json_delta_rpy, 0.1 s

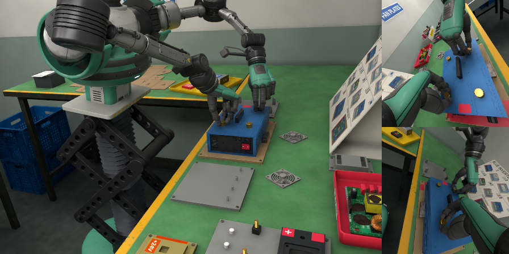R 402 -43 88, 0 -1 -100, 51 86 0, 10, tips 14 35 124, 24 61 125, 6 60 125, -10 40 60, -21 40 54. L 484 98 87, 1 2 -100, -42 91 1, 11, tips 16 -33 124, 24 -58 125, 6 -60 126, -10 -40 60, -21 -40 54. Base. Camera 681 -938 492, -36 84 -41, 93 36 -8

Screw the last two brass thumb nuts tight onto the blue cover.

{"right": {"position": {"x": 0.0, "y": 0.0, "z": 0.6}, "rotation": {"roll": 0.1, "pitch": 0.1, "yaw": -7.6}, "grip": 0.00, "ring": {"ring_x": 0.1, "ring_y": 0.9, "ring_z": -1.7}}, "left": {"rotation": {"roll": 0.0, "pitch": 0.1, "yaw": -7.7}, "grip": 0.00, "ring": {"ring_x": 0.1, "ring_y": -1.0, "ring_z": -1.4}}}
